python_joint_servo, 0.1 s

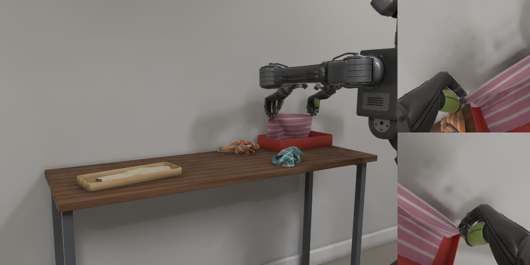R joints 82 38 -87 92 42 -63 65, 630 -164 161, 18 -1 -98, 98 0 18, 0, tips 15 46 121, 21 56 125, 5 52 123, -13 52 122, -28 53 109. L joints 86 29 -92 90 41 -68 73, 627 96 170, 18 1 -98, -98 -2 -18, 0, tips 8 -42 124, 18 -46 124, 5 -53 128, -13 -47 122, -28 -49 110. Torso joints 405. Base. Camera -851 1285 376, 88 -45 -16, -46 -89 0
right.servo_j([1.437, 0.670, -1.527, 1.604, 0.731, -1.095, 1.129])
right.gripper.move(0.000)
right.move_thumb(0.015, 0.046, 0.121)
right.move_index(0.021, 0.056, 0.125)
right.move_middle(0.005, 0.052, 0.123)
right.move_ring(-0.013, 0.052, 0.122)
right.move_little(-0.028, 0.053, 0.109)
left.servo_j([1.505, 0.499, -1.601, 1.568, 0.722, -1.186, 1.278])
left.gripper.move(0.000)
left.move_thumb(0.008, -0.042, 0.124)
left.move_index(0.018, -0.046, 0.124)
left.move_middle(0.005, -0.053, 0.128)
left.move_ring(-0.013, -0.047, 0.122)
left.move_little(-0.028, -0.049, 0.110)
torso.move(0.405)
base.move(0.000, 0.000, 0.000)

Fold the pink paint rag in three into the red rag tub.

right.servo_j([1.422, 0.679, -1.535, 1.634, 0.720, -1.113, 1.144])
right.move_thumb(0.017, 0.059, 0.115)
right.move_index(0.020, 0.045, 0.121)
right.move_middle(0.005, 0.050, 0.122)
left.servo_j([1.504, 0.505, -1.628, 1.592, 0.721, -1.191, 1.302])
left.move_thumb(0.017, -0.065, 0.114)
left.move_index(0.020, -0.035, 0.119)
left.move_middle(0.005, -0.042, 0.122)
torso.move(0.406)
